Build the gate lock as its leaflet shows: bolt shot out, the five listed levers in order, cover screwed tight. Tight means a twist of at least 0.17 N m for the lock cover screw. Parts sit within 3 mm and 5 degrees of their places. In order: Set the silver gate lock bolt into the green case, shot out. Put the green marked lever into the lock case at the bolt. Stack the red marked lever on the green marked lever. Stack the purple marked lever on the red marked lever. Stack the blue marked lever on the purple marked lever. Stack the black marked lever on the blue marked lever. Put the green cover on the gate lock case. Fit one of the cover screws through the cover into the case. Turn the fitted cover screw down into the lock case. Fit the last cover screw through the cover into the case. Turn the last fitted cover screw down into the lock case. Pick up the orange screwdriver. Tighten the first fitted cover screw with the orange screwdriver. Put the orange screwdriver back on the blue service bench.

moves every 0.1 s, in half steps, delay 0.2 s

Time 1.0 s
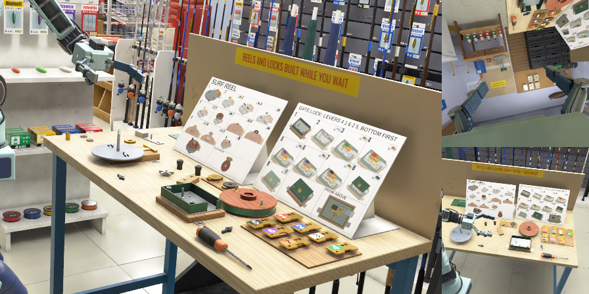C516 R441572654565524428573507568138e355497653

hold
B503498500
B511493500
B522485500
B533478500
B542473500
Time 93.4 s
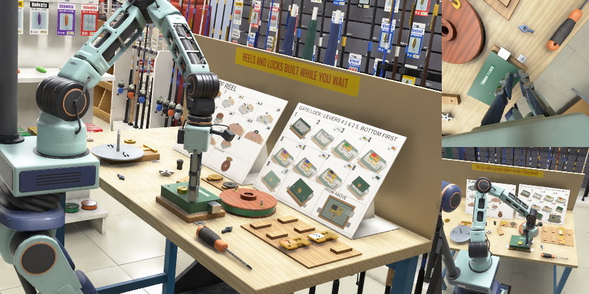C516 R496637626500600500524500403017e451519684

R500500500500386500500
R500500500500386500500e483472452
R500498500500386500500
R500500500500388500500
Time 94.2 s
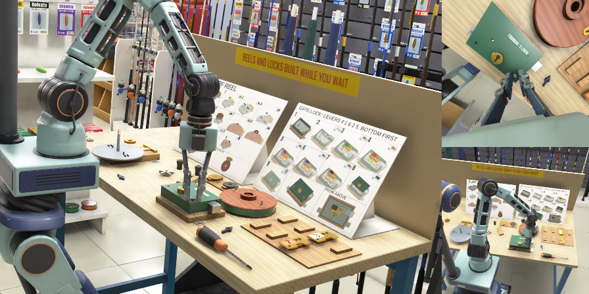C516 R496637626500600500596500526017e444507664

hold
R502500501500500500500
hold
hold
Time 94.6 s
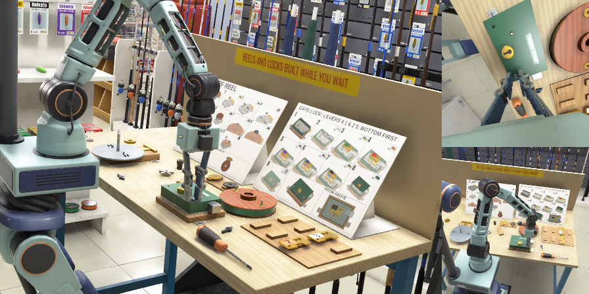C516 R496637627499600500587500549017e444507662

R500500500500502500483
hold
R500500500500500500500
hold
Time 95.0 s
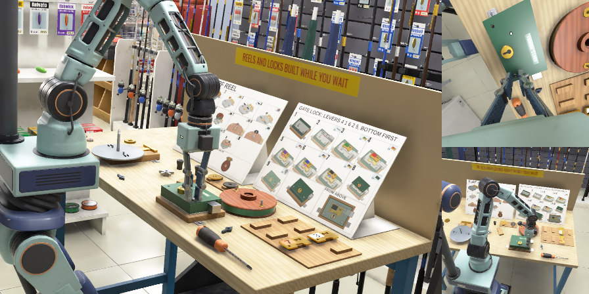C516 R496637626499600500588500548010e444507662

hold
hold
R500500500500502500500
R500500500500538500500
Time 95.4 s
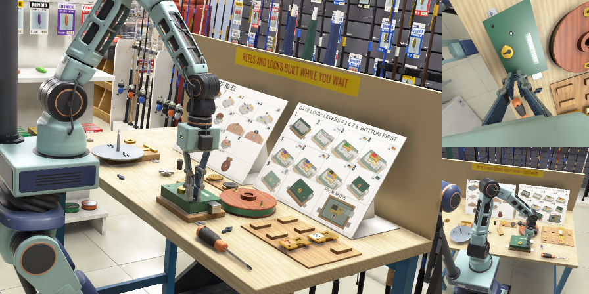C516 R496637626499600500588500548009e444507662

R500500500500584500500e510512533
R498500499500608500500
R498500499500614500500e515520548
R498500499500616500500
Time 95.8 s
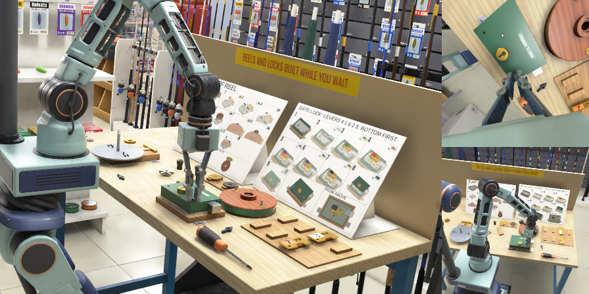C516 R496637626499600500599500510009e445509667

R498500499498616499500e517528553
R498500499497614501500
R498500499499612502500e521536554
R498500499500614500500
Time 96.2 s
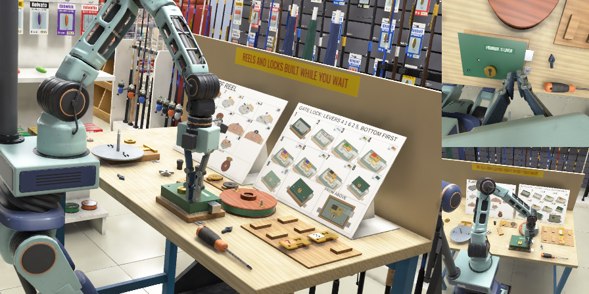C516 R497637626500600500565500424009e449514678

R498500499500612500500e522544552
R498500499500614500500
R497500501499616502500
R497500501499612502500e520550545
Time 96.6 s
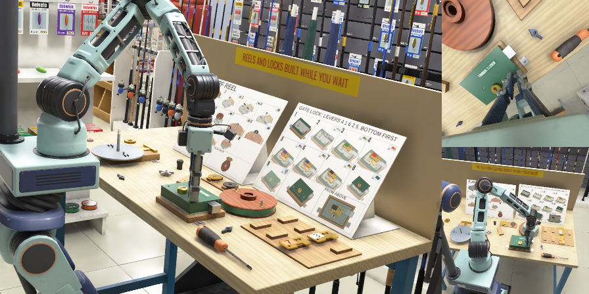C516 R497637626500600501484501401009e453523689

R497500501500614500500
R497500501498614499500e518552540
R497500501500616500500
R497500501500616500500e518552532
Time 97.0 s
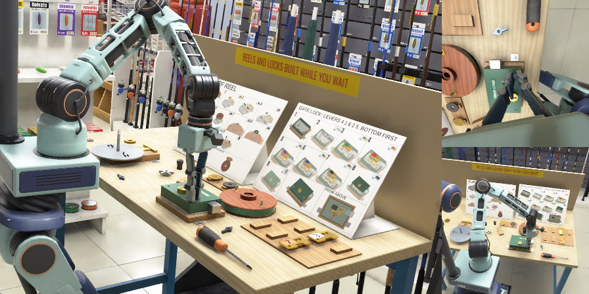C516 R497637626500600501422500437009e457533697

R497500501500616500500
R497500501499614502500e517550525
R497500501500612500500
R497500501500614500500e514546520
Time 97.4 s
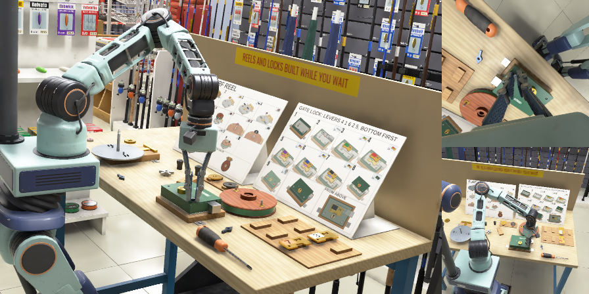C516 R497637626500600500402500519009e461544703

R497500501500614500500
R499500502500612500500e512544515
R499500502500616500500
R499500502500612500500e511542512
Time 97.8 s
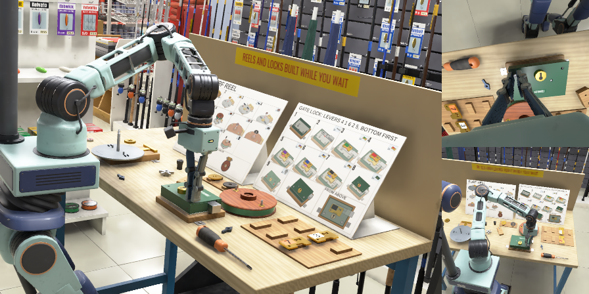C516 R497637626500600501450500586009e464553707

R499500502498612499500
R499500502498614499500e508538507
R500500500500614500500
R500500500500614500500e509534505
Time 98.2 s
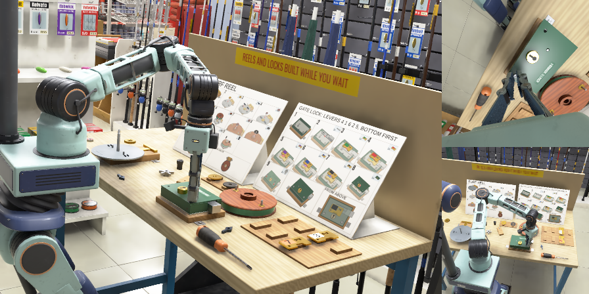C516 R497637626500600500532500595009e466562709

R500500500500612500500e509536505
R498500499500574500500
R498500499500530500500
hold
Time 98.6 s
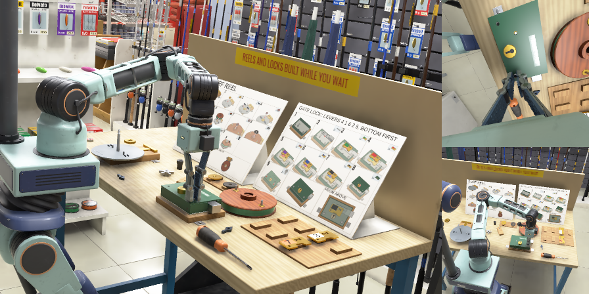C516 R497637626500600500591500542009e468568709

hold
R497500501499500502510
R498498499499500502508
hold
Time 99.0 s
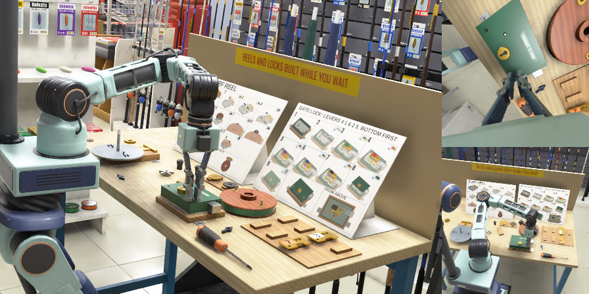C516 R497637626500600501593500536009e468568709

hold
R502500501500496500500
R501500503500460500500e497496501
R500498500500416500500
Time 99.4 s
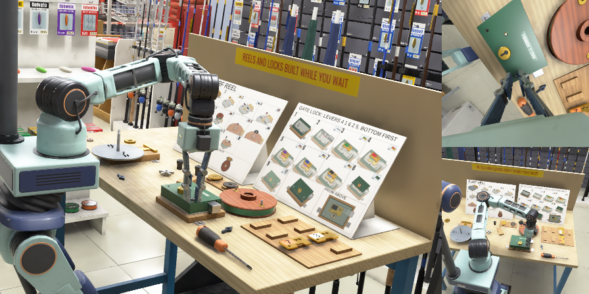C516 R497637626499600500593501536017e468568709

R500498500500394500500e493472495
R500500500502388501500
R500500500500386500500e491468495
R500498500500384500500
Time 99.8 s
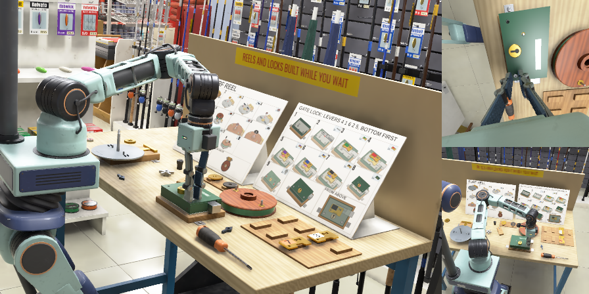C516 R497637626499600500556500583017e467563708

R498500499500388500500e489464494
R500500500502388501500
R500500500500386500500e489462490
R500500500500388500500
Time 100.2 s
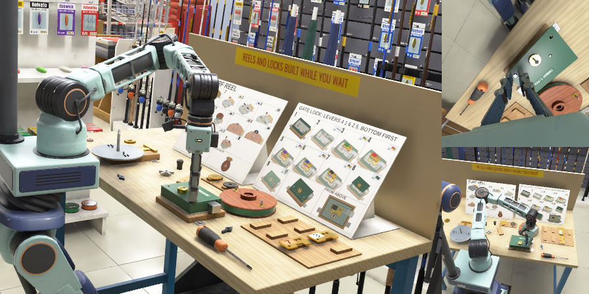C516 R497637626500600501464499593017e464554707

R500500500499388502500e488462487
R500500500499388502500
R500500500500386500500e485456482
R500500500502388501500
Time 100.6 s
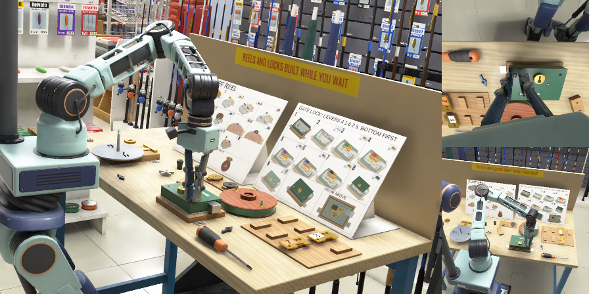C516 R497637626499600500406499534017e461545704

R500500500500386500500e485456478
R500498500500388500500
R499498502499386502500e482454473
R500500500499388502500
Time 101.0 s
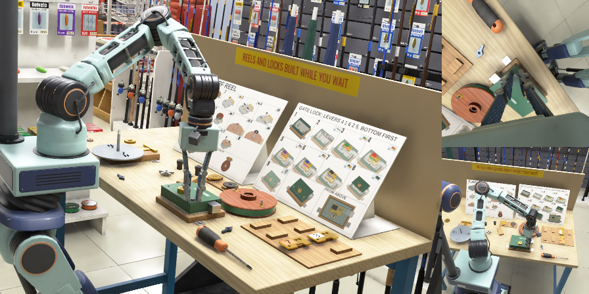C516 R496637626500600500412500452017e458535698

R500500500500388500500e483456464
R500500500502390501500
R500500500500388500500e480458459
R500500500500388500500
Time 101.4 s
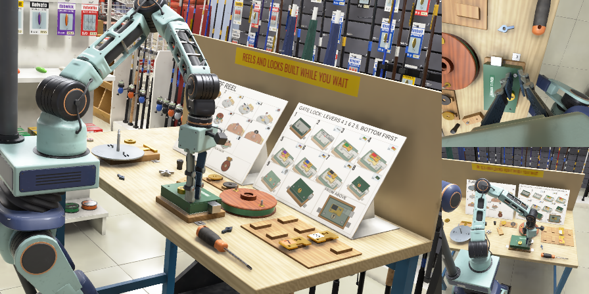C516 R496637626499600501477500403017e454525691

R498500499499388502500
R501500498500388500500e481462453
R502500501500388500500
R500500500500386500500
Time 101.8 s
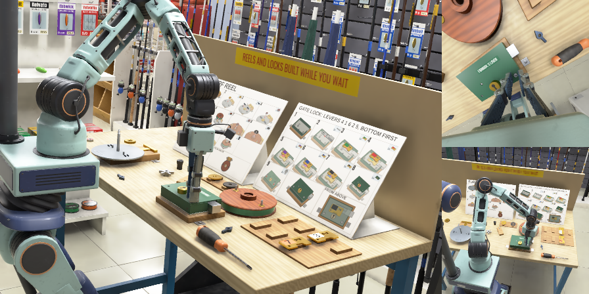C516 R496637626500600501558501419017e450516680

R500498500500388500500e482472454
R500498500500390500500
R499502502500386500500
R500502500500392500500e488486462
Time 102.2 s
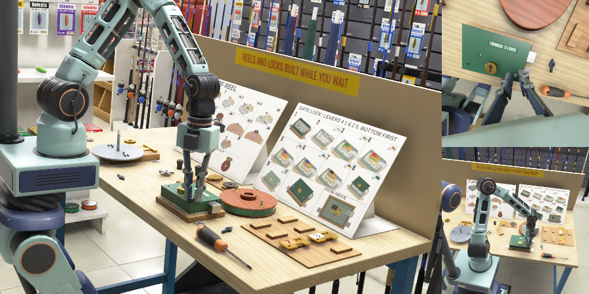C516 R496637626499600501598501480017e446510670

R501502498500426500500
R500500500500472500500
R500500500500494500500
hold
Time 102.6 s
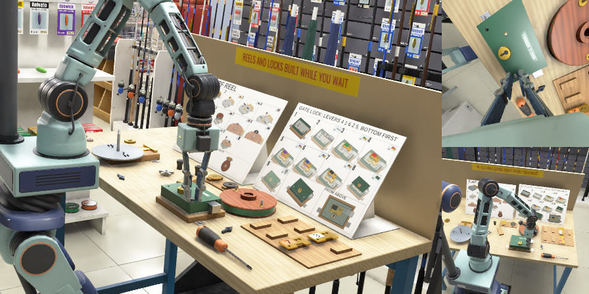C516 R496637626499600500590500543017e444508664

R500500500500502500483
R500500500
hold
hold
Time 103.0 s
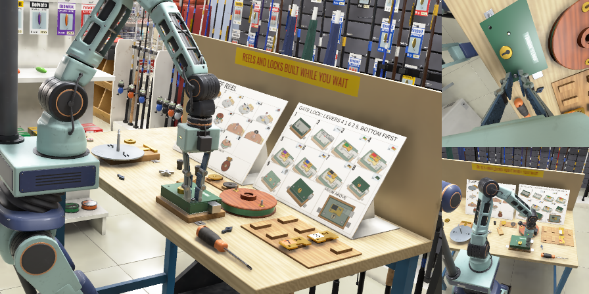C516 R496637626500600500590500543011e444508664

hold
hold
R500500500500502500500
R500500500500538500500
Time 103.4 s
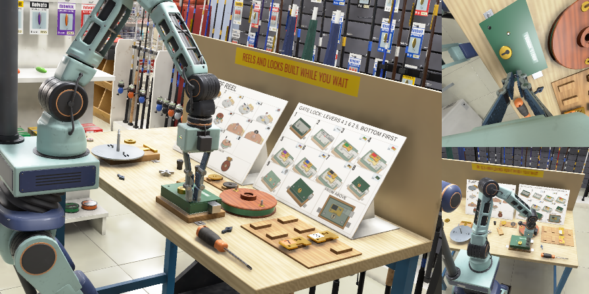C516 R496637626500600500590500543009e444508664

R500502500500584500500e511512534
R500502500500606500500
R500502500500612500500e516524550
R500502500500612500500
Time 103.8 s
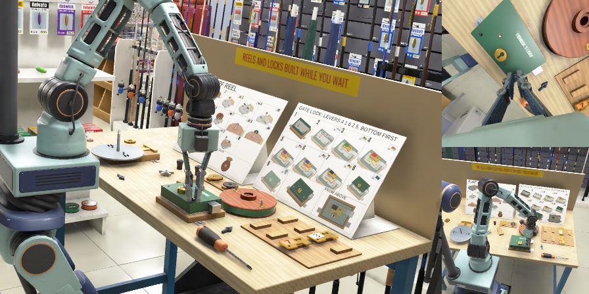C516 R496637626500600501600500494009e446510669

R500502500497614501500
R500502500499616502500e522536557
R500502500500616500500
R500500500500612500500e521542554
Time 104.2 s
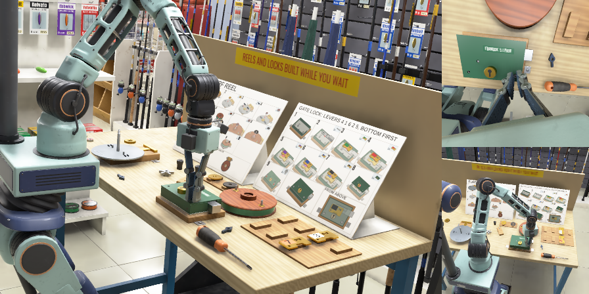C516 R497637626500600501561501421009e450516680

R498500499498612499500
R497500501497612501500
R497500501500612500500e520548545
R497500501500612500500
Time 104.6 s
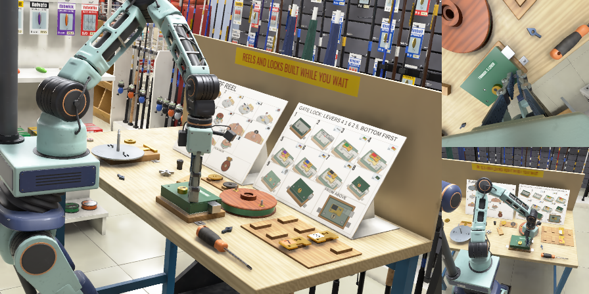C516 R497637626500600500492500400009e454524690

R499500502500614500500e520552539
R499500502500614500500
R499500502500612500500e519550530
R499500502500610500500
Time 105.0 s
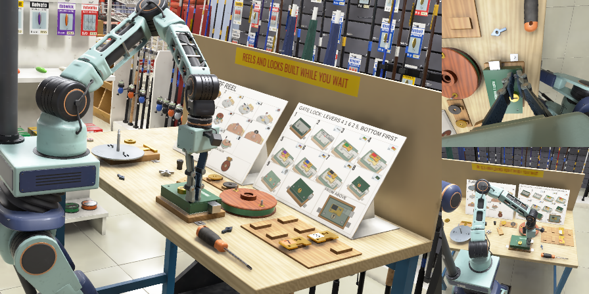C516 R497637626500600500419500441009e458535698

R499500502500612500500e517548525
R499500502500612500500
R499500502500614500500e514546520
R499500502500612500500
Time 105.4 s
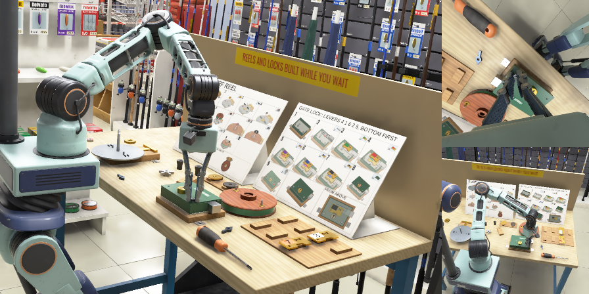C516 R497637626500600500405500531009e462545704

R499500502498612499500e512546513
R499500502498614499500
R499500502498612499500e509540512
R499500502500614500500
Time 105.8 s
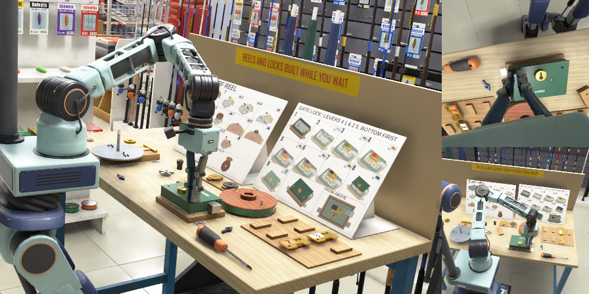C516 R497637626500600500460500592009e464555707

R500500500500614500500e512540508
R500500500498612499500
R500500500498614499500e506532508
R500500500498612499500e507534505
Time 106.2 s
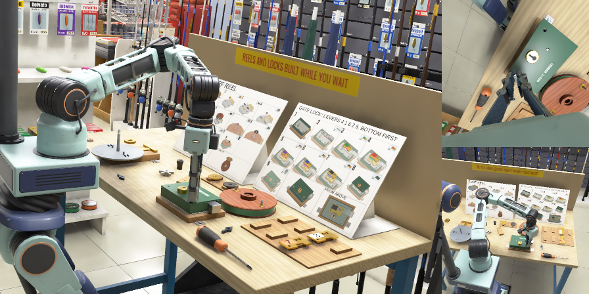C516 R497637626499600501533500595009e467563708

R500500500498610499500
R500500500498576499500e505528504
R500500500500530500500
hold
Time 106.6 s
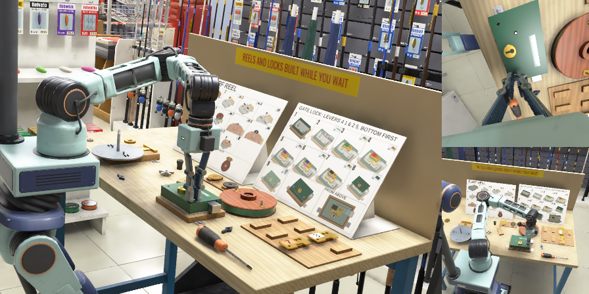C516 R497637626500600500592500539009e468569709

hold
R500500500500500500510
R500500500500500500508
R500500500
